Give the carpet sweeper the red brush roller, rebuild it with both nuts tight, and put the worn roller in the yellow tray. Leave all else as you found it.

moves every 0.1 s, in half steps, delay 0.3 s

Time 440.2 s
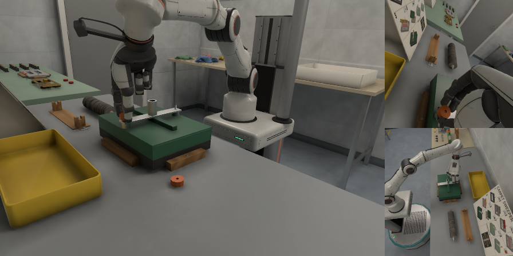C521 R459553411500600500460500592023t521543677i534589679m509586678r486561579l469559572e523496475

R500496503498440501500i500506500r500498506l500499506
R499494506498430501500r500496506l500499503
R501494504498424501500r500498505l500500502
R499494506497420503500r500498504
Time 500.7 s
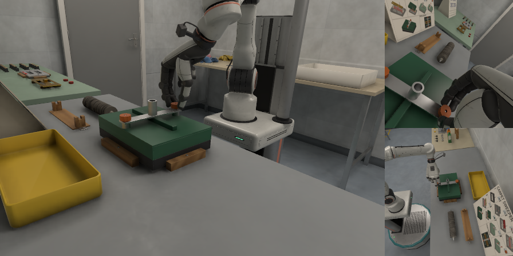C521 R490553440499600498441501581020t523546676i534589678m509587677r485561580l469559572e549464516

R497504500502612496500
R497504500500608497500
R498504501499604498500
R498502501497594497500
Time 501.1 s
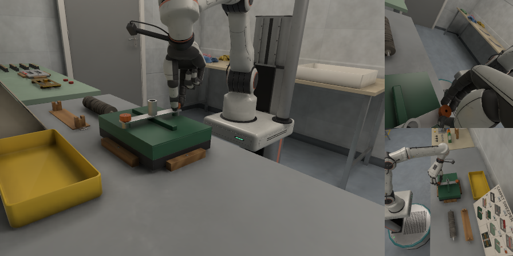C521 R490553440499600500522500598020t522547676i534589678m509587677r485561580l469559572e537473498

R498502501497588497500
R498502501497574497500
R500502503496542498500
R501502502
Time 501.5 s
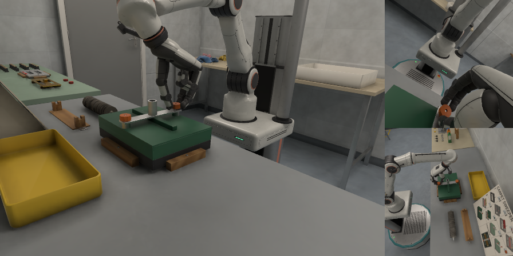C521 R489553439500600501583500556020t522547676i534589678m509587677r485561580l469559572e527476497

hold
hold
R501500502500496500500t501506498i499494498m500499500
R503500503500494500500t500501500i500499500m500499500
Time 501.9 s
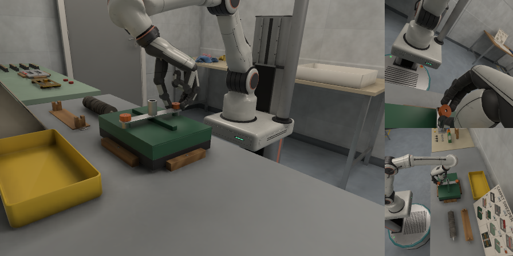C521 R489553439501600501595499532020t523547676i534589678m509587677r485561580l469559572e525475501

R503500503500494500500t500499500i500501500m500501500
R501498504500488500500t500499500i500502500m500502500
R501498502500462500500t500499500i500502500m500503500
R501498502500434500500t500498500i500503500m500503500
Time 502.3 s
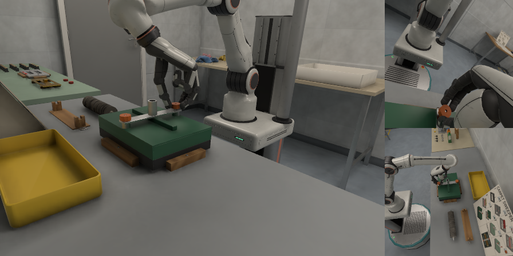C521 R489553440501600500594499535022t523545676i534590678m509587677r485561580l469559572e525475501

R504500502500416500500t500493500i500506500m500507500r500499502l500499502
R504498502501406502500t499492500i500506500m500508500r501496505l500500504
R503498503503402503500t499493500r500498508l501498505
R503498503503394503500r500499505l501497508
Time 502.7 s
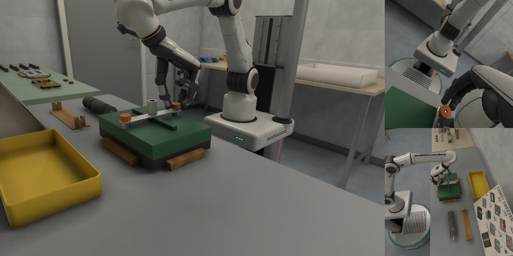C521 R489553440501600499575500566027t523543676i534593678m509591677r485561580l469559572e527476498

R501498504501392502500r500500503
R502496506501390502500r500500503l500500502
R502496506501388502500r500500503l501500502
R501496504500388503500r500500503l501500502
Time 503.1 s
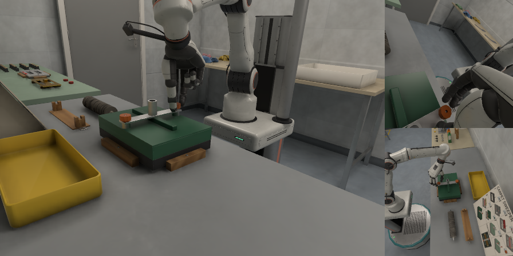C521 R490553440501600499508501600042t522535676i534598678m509598677r486558587l469556581e535473498

R500496503498388504500r500500503
R501496504498392504500r500500503l501499502
R501496504498394501500
R498496504497398503500
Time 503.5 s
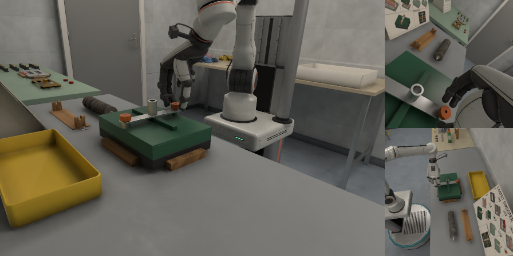C521 R489553441502600500430501572042t522535676i534598678m509598677r486557591l469556583e547465513

R498496504496402501500
R501496504496414501500
R500496503494434502500
R500498503496442501500
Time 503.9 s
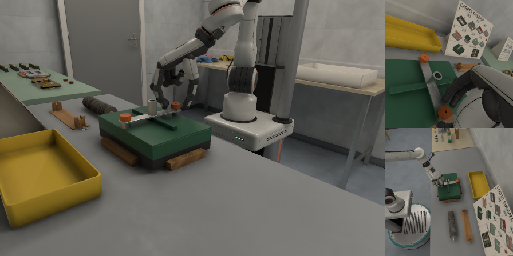C521 R489553441501600501400501499042t522535676i534598678m509598677r486557593l470555585e556461536

R500498503496446501500
R498496501496452501500
R498496501497456500500
R497498503497460500500
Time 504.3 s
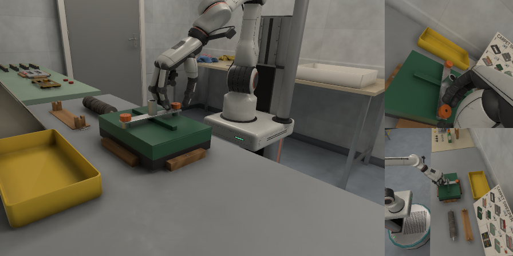C521 R489553441501600501414502450042t522535676i534598678m509598677r486557593l470555585e563462549

R496498501497460500500
R497498500497460500500
R498498501497460500500
R498498501497458500500
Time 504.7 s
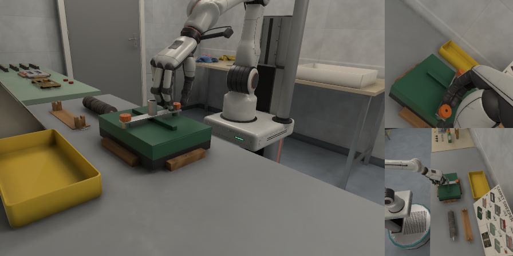C521 R489553441501600501435501424042t522535676i534598678m509598677r486557593l470555585e566463550

R497498500499456498500
R497498500499458498500
R497498500497458497500
R497498500497454497500
